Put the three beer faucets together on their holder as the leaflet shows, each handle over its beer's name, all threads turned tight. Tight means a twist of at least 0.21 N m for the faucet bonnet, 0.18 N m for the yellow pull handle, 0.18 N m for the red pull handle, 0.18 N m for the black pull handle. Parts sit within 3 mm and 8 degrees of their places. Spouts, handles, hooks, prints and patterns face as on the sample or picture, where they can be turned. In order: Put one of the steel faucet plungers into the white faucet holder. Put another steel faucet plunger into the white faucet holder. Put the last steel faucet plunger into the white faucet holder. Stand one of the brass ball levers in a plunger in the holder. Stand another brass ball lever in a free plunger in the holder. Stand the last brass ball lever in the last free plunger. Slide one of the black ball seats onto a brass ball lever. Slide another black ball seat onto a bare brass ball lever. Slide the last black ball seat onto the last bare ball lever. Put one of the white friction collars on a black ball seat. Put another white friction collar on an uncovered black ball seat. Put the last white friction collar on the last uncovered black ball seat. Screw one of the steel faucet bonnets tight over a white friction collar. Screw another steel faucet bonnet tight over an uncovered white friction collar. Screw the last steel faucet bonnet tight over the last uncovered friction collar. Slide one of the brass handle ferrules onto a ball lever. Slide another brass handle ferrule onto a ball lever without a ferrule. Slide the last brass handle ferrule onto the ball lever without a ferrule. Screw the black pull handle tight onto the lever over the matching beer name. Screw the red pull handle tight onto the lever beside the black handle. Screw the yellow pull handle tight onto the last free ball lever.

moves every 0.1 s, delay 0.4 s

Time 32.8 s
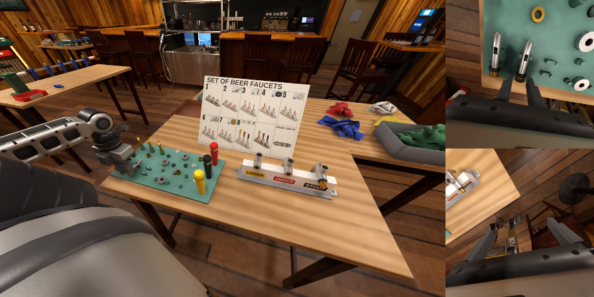C542 R606540256500600500582500443110e619512191 L414608334499600496595500470028e384547271 E534542

L500488500e500502499
L503477499e501502501
L508466498e500500501
L519465495e500496506
L535473490e499489511
L546482487e501486519
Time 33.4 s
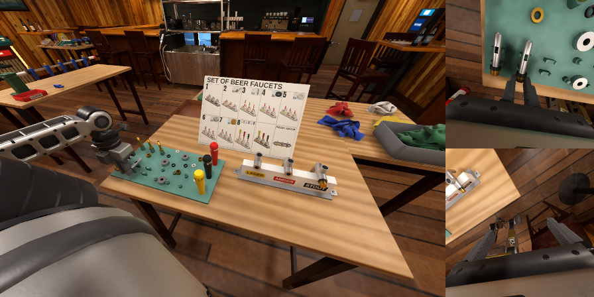C542 R606540256500600500582500443110e620512191 L414606334499600496596500470017e384547271 E534542

L550487486500500500500e502490522
L550488486e506493528
L550488485501499499500
L551488485
L551488486
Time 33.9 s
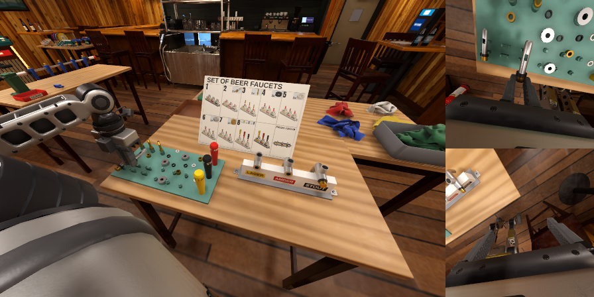C542 R606540256500600500582500443110e619512191 L428591330498600496595500470017e384543276 E534542

L551489486
L551489486
L551489486
L551490486
L552493486501500499500e549473541
